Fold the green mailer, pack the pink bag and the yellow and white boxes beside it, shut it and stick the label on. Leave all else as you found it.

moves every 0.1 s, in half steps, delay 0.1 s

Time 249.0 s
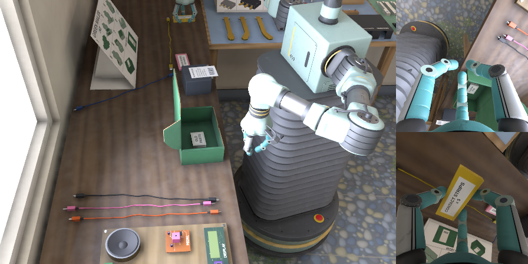C544 R488740703500600500517500401046t500462647i523514645m476514645e558686707 L550727475500600500448500414017t500517647i514492647m486492646e608669434

R512496422500482500500 L503498501
R518496377500470500500
R521496351500464500500
R523496346500462500500
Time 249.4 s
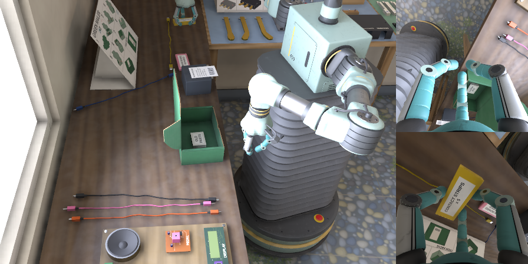C544 R489740690500600500528500404046t500462647i523514645m476514645e557686707 L550727475500600500448500414017t500517647i514492647m486492646e608669434

R522496344500462500500
R523498346500462500500
R521496347498462501500e436494462 Le498498501
R521496347497462499500
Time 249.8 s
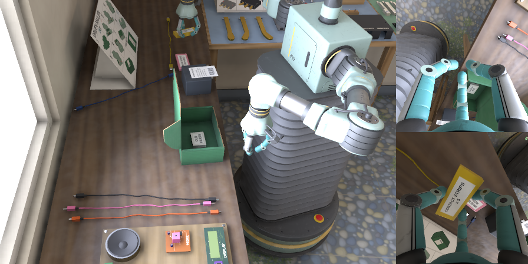C544 R492740664500600501548501413046t500462647i523514645m476514645e549686703 L550727475500600500448500414017t500517647i514492647m486492646e608669434

R521496347497462499500
R523496346500462500500
R523496346500462500500
R523496346500462500500
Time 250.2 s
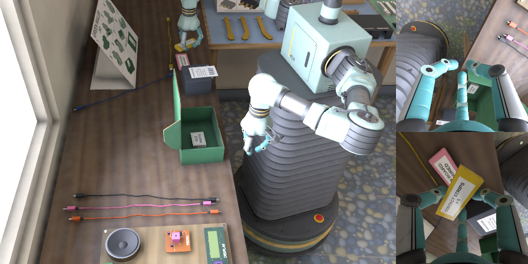C544 R495739638500600500567500426046t500462647i523514645m476514645e535685693 L550727475500600500448500414017t500517647i514492647m486492646e608669434

R523498346499462498500
R523498346497462499500
R521496347498462501500e416496382
R521496347498462501500e422494371
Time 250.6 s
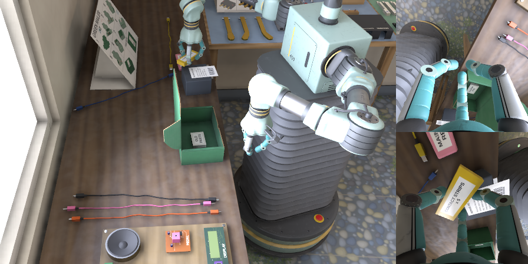C544 R498740611500600500582500442046t500462647i523514645m476514645e520686675 L550727475500600500448500414017t500517647i514492647m486492646e608668434

R521496347498462501500e429492363
R521498347500462500500
R521496347500462500500
R522498348500462500500
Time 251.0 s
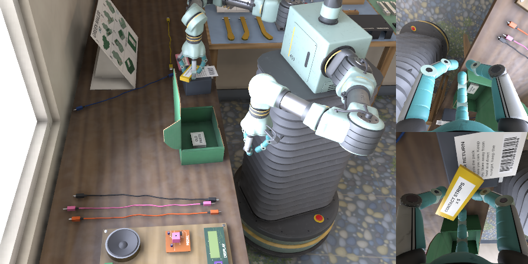C544 R501739585500600500593500462046t500462647i523514645m476514645e508684651 L550727475500600500448500414017t500517647i514492647m486492646e608668434

R522498348498462501500
R522498348498462501500
R522496348498462501500
R522496348498462501500
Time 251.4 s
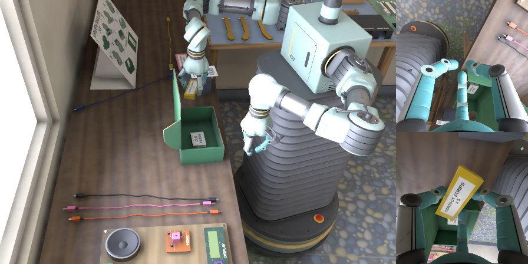C544 R504739559500600501599500484046t500462647i523514645m476514645e504683626 L550727475500600500448500414017t500517647i514492647m486492646e608668434

R522496348498462501500
R520502354498464501500
R519514365498466501500
R515532396498474501500
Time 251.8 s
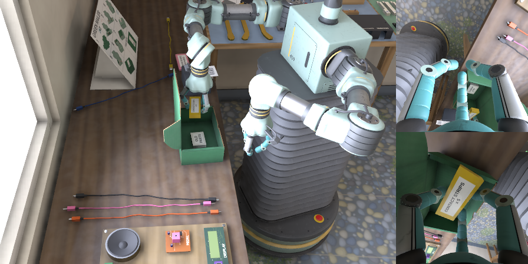C544 R507740533500600501600500506046t500462647i523514645m476514645e507681600 L550727474500600500448500414017t500517647i514492647m486492646e608668434

R511556438498484501500
R504576476
R501590497
R502586504
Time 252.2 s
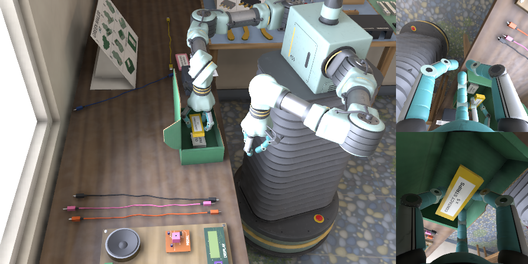C544 R509750522500600500599500515046t500462647i523514645m476514645e510688592 L550727474500600500448500414017t500517647i514492647m486492646e608668434

R502566504
R503540501
hold
hold
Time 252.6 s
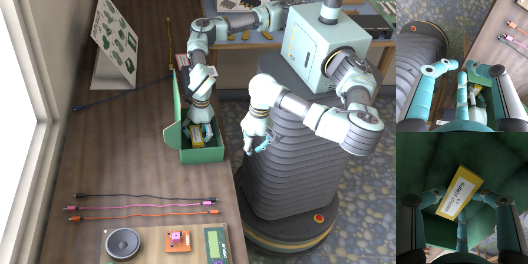C544 R509761522500600500599500515046t500462647i523514645m476514645e510695592 L550727475500600500448500414017t500517647i514492647m486492646e608668434

hold
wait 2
R501498506
L500496504
hold
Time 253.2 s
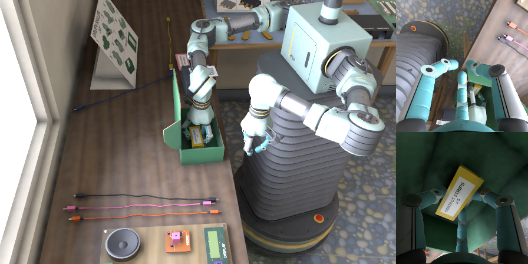C544 R509761522500600500599500515046t500462647i523514645m476514645e510695592 L550727474500600500448500414017t500517647i514492647m486492646e608668434

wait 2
R502498504
hold
Rt500509498i498495499m500496500
Rt500503499i500498500m500498500
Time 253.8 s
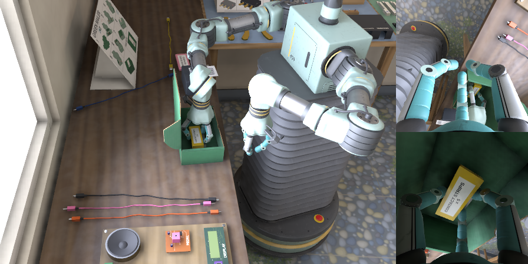C544 R509761522500600500599500515046t500461647i523514645m476514645e510695593 L550727475500600500448500414017t500517647i514492647m486492646e607668434

Rt500499500i501500500m499500500
Rt500498500i502501500m498501500
Rt500497500i503501500m497501500
Rt500497500i504502500m496502500
Rt500493500i513506501m489506501
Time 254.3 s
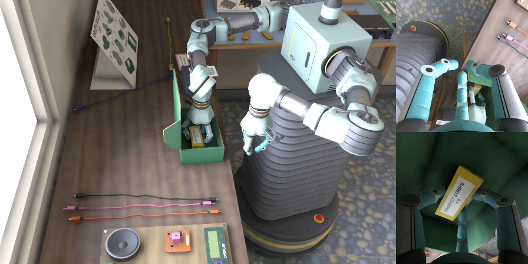C544 R509761522500600500599500515052t500458647i525516645m474516646e510695593 L550727475500600500448500414017t500517647i514492647m486492646e607668435

Rt500496500m489505501
Rt500500499m492504501
Rt500503500i504502500m496502500
Ri502501500
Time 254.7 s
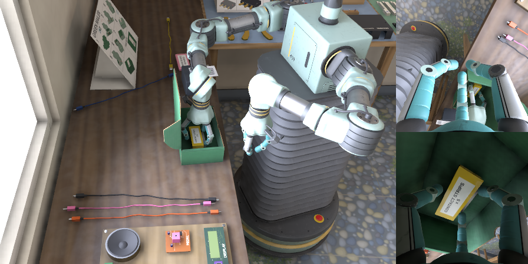C544 R509761522500600500599500515070t500455646i536521646m464521647e510695593 L550727475500600500448500414017t500517647i514492647m486492646e607668434

R501482502 L502498499
R502460504 L501498497
R502428504 L503496496
R504402505 L502496499
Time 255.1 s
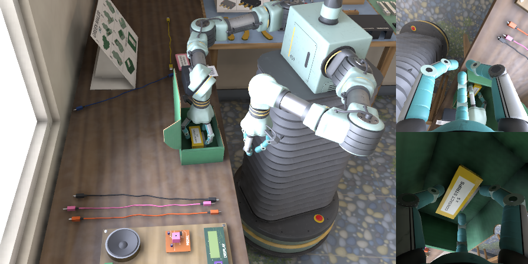C544 R509758522500600500599500515071t500456647i537522646m463522646e509691593 L550727474500600500448500414017t500517647i514492647m486492646e608668434

R515388522e494434516
R526390545500498500500e489438538
R516422585
R500458617
